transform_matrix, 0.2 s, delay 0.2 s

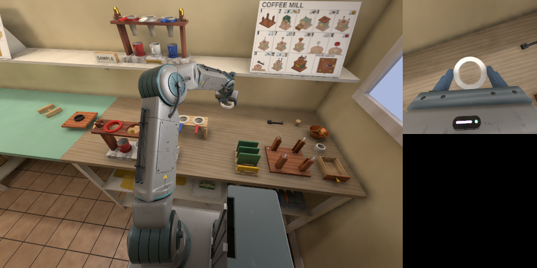R -128 -683 1037, -17 -56 -81, -96 27 1, 79. Base. Head -83 46. Camera -67 70 1532, 8 -69 -72, -99 -12 0
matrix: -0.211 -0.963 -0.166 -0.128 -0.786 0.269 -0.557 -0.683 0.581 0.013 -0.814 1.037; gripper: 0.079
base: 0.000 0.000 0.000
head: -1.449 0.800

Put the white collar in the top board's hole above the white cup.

matrix: -0.214 -0.962 -0.167 -0.072 -0.789 0.271 -0.552 -0.616 0.577 0.014 -0.817 1.093; gripper: 0.069
base: 0.000 0.000 -0.001
